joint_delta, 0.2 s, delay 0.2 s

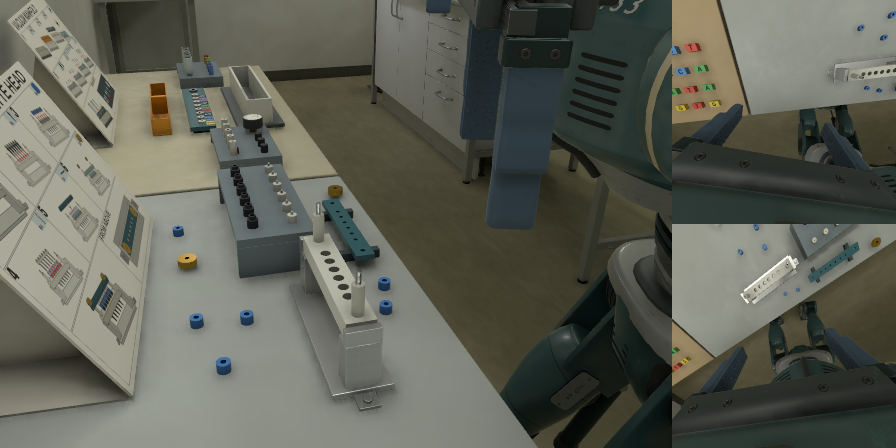R joints 131 11 -82 97 -48 98 -88, 288 26 386, 0 0 -100, 0 -100 0, 110. L joints 19 119 11 122 131 -99 33, 273 352 341, 0 0 -100, 0 -100 0, 110. Torso joints 409. Base. Camera 331 668 458, 7 -89 -46, -100 -8 0

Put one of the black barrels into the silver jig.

R500500500501500500500500 L501500500500500500500500 B510528504
